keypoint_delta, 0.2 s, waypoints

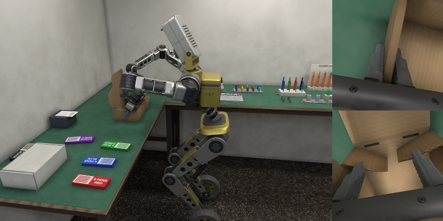R -244 589 1667, -2 100 0, 98 2 -18, 73. L -280 642 1461, -52 85 8, 16 0 99, 12. Base. Camera 1432, -1 38 92, 100 3 0

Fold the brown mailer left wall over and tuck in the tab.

R501509500500502499509499499 L499507500501500495502500505 B500500500
